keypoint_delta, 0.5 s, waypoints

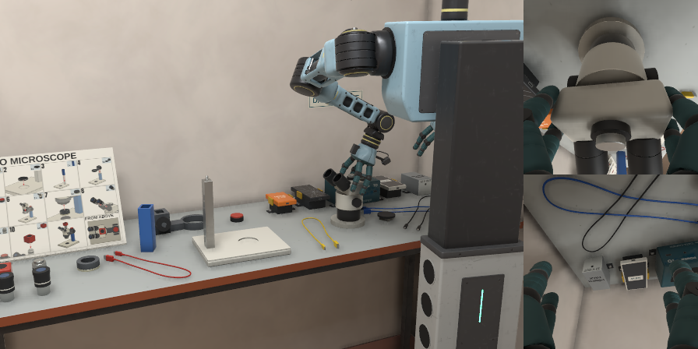R 581 390 1816, -8 91 42, -98 0 -18, 112, tips 19 -66 131, 19 66 131, -19 66 131, -19 -66 131. L 278 478 1698, -41 91 -10, 23 0 -97, 98, tips 19 56 131, 19 -58 131, -19 -55 132, -19 64 132. Base. Camera 607, 0 25 97, 100 1 0

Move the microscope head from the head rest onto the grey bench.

R499500500499500501499500501t500500500i500500500m500500500r500500500 L492479503497501516505501485t500465499i500554495m500550495r500446500 B500500500
